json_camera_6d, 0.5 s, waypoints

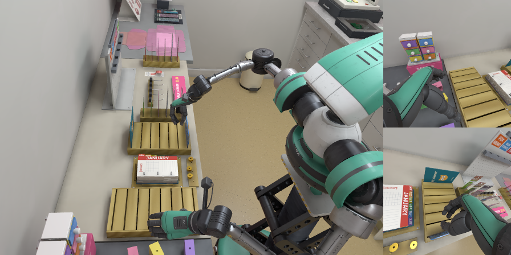R -57 -26 1353, -2 87 48, -85 -27 45, 13, tips 15 33 124, 24 61 126, 6 60 125, -10 41 66, -21 39 60. L -65 278 940, -17 26 95, 98 -4 18, 96, tips 15 12 123, 21 -106 124, 4 -106 125, -13 -107 122, -28 -104 102. Base. Camera 1001, 9 -75 -65
{"right": {"position": [-0.057, -0.026, 1.353], "rotation": [-0.525, 0.402, -0.750, -0.851, -0.273, 0.449], "gripper": 0.013, "thumb": [0.015, 0.033, 0.124], "index": [0.024, 0.061, 0.126], "middle": [0.006, 0.060, 0.125], "ring": [-0.010, 0.041, 0.066], "little": [-0.021, 0.039, 0.060]}, "left": {"position": [-0.065, 0.278, 0.940], "rotation": [-0.082, -0.966, 0.245, 0.983, -0.037, 0.183], "gripper": 0.096, "thumb": [0.015, 0.012, 0.123], "index": [0.021, -0.106, 0.124], "middle": [0.004, -0.106, 0.125], "ring": [-0.013, -0.107, 0.122], "little": [-0.028, -0.104, 0.102]}, "base": [0.000, 0.000, 0.000]}

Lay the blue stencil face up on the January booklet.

{"right": {"position": [-0.012, -0.059, 1.397], "rotation": [-0.203, 0.558, -0.804, -0.972, -0.211, 0.100], "gripper": 0.013, "thumb": [0.015, 0.033, 0.125], "index": [0.024, 0.061, 0.126], "middle": [0.006, 0.060, 0.126], "ring": [-0.010, 0.041, 0.066], "little": [-0.021, 0.039, 0.060]}, "left": {"position": [-0.065, 0.279, 0.941], "rotation": [-0.087, -0.962, 0.260, 0.983, -0.040, 0.181], "gripper": 0.096, "thumb": [0.015, 0.012, 0.123], "index": [0.021, -0.106, 0.124], "middle": [0.004, -0.106, 0.125], "ring": [-0.013, -0.107, 0.122], "little": [-0.028, -0.104, 0.102]}, "base": [0.000, 0.000, 0.000]}
